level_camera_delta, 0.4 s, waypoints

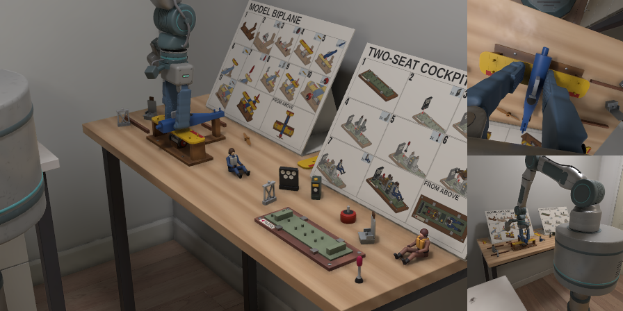R -175 654 1763, -9 99 -7, -53 1 85, 37. Base. Camera 726, -2 39 92, 100 4 0

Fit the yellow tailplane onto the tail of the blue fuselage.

R503474508500498499500
